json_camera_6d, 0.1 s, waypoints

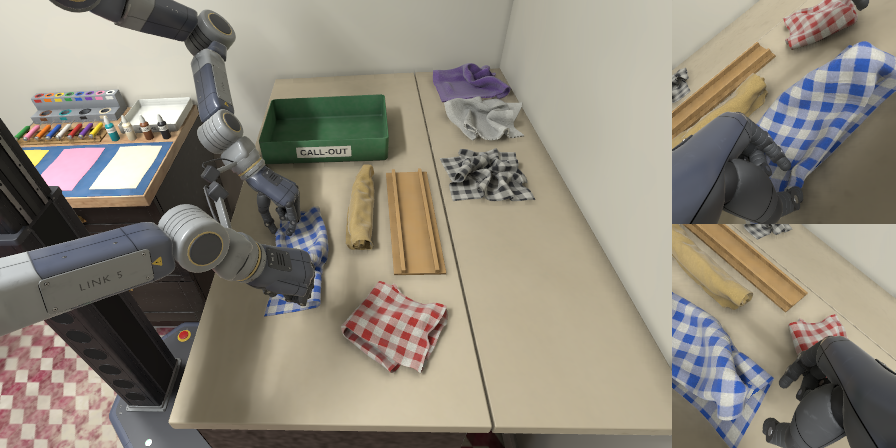R -80 108 700, -7 58 81, 97 -14 19, 21, tips 15 22 124, 15 72 126, 6 44 75, -10 40 66, -21 39 59. L -117 12 898, 3 82 58, -96 -14 25, 10, tips 15 -29 124, 15 -63 125, 7 -44 74, -10 -40 66, -21 -39 60. Base. Camera 641, -7 -72 -70
{"right": {"position": [-0.080, 0.108, 0.700], "rotation": [-0.226, -0.801, 0.554, 0.972, -0.145, 0.187], "gripper": 0.021, "thumb": [0.015, 0.022, 0.124], "index": [0.015, 0.072, 0.126], "middle": [0.006, 0.044, 0.075], "ring": [-0.010, 0.040, 0.066], "little": [-0.021, 0.039, 0.059]}, "left": {"position": [-0.117, 0.012, 0.898], "rotation": [-0.289, 0.560, -0.777, -0.957, -0.143, 0.253], "gripper": 0.010, "thumb": [0.015, -0.029, 0.124], "index": [0.015, -0.063, 0.125], "middle": [0.007, -0.044, 0.074], "ring": [-0.010, -0.040, 0.066], "little": [-0.021, -0.039, 0.060]}, "base": [0.000, 0.000, 0.000]}

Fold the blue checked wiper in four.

{"right": {"position": [-0.080, 0.108, 0.700], "rotation": [-0.226, -0.801, 0.554, 0.972, -0.145, 0.187], "gripper": 0.022, "thumb": [0.015, 0.021, 0.124], "index": [0.015, 0.072, 0.126], "middle": [0.006, 0.044, 0.075], "ring": [-0.010, 0.040, 0.065], "little": [-0.021, 0.039, 0.059]}, "left": {"position": [-0.116, 0.014, 0.901], "rotation": [-0.288, 0.561, -0.776, -0.957, -0.149, 0.247], "gripper": 0.005, "thumb": [0.014, -0.033, 0.124], "index": [0.015, -0.060, 0.125], "middle": [0.007, -0.044, 0.074], "ring": [-0.010, -0.040, 0.066], "little": [-0.021, -0.039, 0.059]}, "base": [0.000, 0.000, 0.000]}
